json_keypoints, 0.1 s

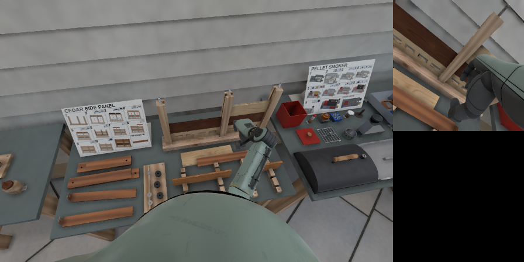R 681 -98 872, 14 6 -99, 91 38 16, 34, tips 21 20 133, 21 93 135, 8 53 90, -13 48 79. Base. Head 10 55. Camera 102 13 1695, 57 11 -82, 18 -98 0
{"arm": {"points": [663.8, -105.2, 990.6, 656.5, -108.4, 867.9, 705.6, -87.8, 876.3], "thumb": [20.7, 19.7, 133.4], "index": [20.8, 92.7, 135.0], "middle": [7.9, 52.8, 89.8], "ring": [-13.3, 48.3, 79.5]}, "base": [0.0, 0.0, 0.000], "head": [0.182, 0.953]}

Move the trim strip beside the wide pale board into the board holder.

{"arm": {"points": [646.5, -94.5, 938.9, 640.0, -97.5, 816.1, 689.6, -77.6, 825.0], "thumb": [20.6, 19.6, 132.9], "index": [20.4, 92.7, 134.9], "middle": [7.8, 52.8, 89.7], "ring": [-13.2, 48.3, 79.4]}, "base": [-0.2, 0.0, 0.000], "head": [0.185, 0.953]}
